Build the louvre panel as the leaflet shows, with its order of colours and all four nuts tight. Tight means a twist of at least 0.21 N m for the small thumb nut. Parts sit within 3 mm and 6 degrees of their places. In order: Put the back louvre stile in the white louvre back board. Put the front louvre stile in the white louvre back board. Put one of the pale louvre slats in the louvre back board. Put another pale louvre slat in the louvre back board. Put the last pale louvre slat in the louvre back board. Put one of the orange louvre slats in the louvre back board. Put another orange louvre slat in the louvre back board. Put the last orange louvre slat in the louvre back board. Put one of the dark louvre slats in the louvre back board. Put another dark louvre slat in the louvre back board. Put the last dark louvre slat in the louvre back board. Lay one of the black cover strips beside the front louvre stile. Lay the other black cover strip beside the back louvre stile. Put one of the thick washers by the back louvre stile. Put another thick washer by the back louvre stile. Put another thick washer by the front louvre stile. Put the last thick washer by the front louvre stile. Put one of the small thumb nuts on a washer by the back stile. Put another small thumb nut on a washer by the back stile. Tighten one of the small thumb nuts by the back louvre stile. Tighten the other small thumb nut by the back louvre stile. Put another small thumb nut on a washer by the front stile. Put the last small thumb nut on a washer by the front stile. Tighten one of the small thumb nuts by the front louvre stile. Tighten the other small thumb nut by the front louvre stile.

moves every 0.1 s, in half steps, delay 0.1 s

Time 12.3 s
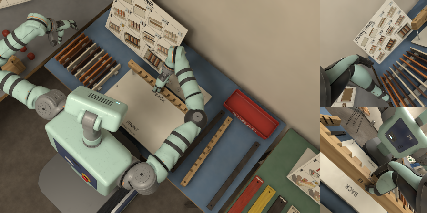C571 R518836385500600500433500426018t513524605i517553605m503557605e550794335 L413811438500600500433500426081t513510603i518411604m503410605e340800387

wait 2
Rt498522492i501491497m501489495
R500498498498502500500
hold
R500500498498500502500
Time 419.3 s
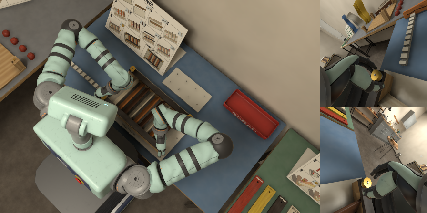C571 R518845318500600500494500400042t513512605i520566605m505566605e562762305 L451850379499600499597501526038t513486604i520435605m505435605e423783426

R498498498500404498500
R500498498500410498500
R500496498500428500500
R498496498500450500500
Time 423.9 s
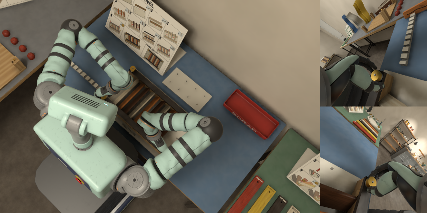C571 R519850317500600500553500415018t506524604i521553605m505555605e555761316 L451850379499600499597501526038t513486604i520435605m505435605e423783426

R499496496500536500500
R502498498500542500500t515527489i497487496
R502498498500540500500i496486495m501490496
R502496498502526500500
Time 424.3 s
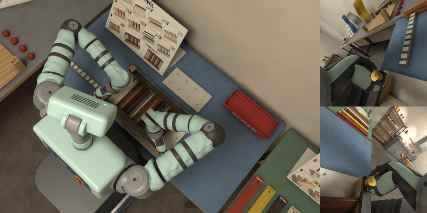C571 R518850317500600499529499404017t507525604i522555605m504553604e558763312 L451850379499600499597501526038t513486604i520435605m505435605e423783426

Rt516528488i496485495
R499498496t511528488i496486495
R499498496500502500500
hold
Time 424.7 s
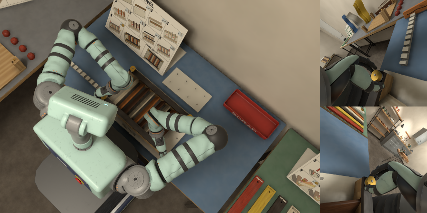C571 R518850317500600500522500402018t515523605i520555605m505553604e560764310 L451850379499600499597501526038t513486604i520435605m505435605e423783426

R502498498500508500500
R502498498500516500500t507528488
R504498497500518500500
R504498497500518500500
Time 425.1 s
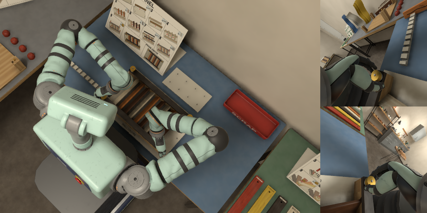C571 R518850317500600499516499401018t514523605i519556605m505553604e561765309 L451850379499600499597501526038t513486604i520435605m505435605e423783426

hold
hold
R500498498500500500500
hold
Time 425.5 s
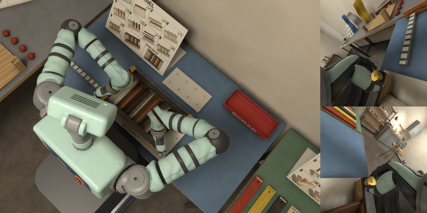C571 R518850317500600499509499400018t512524604i519555605m505553604e562766307 L451850379499600499597501526038t513486604i520435605m505435605e423783426

hold
hold
R500498498
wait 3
Rt509526489i499487496m499490496
Rt505513496i500493498m500495498
Rt500499500i499500500m501500500
Ri499501500m501501500
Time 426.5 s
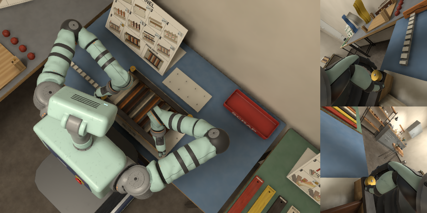C571 R518850317500600499509499400019t513523604i520556605m505553605e562766307 L451850379499600499597501526038t513486604i520435605m505435605e423783426

Rt500498500i499502500m500502500
Rt501499500i500502500m500502500
Rt501497500i500503500m500503500
Rt501491500i500509500m500510500
Rt500492500i501507500
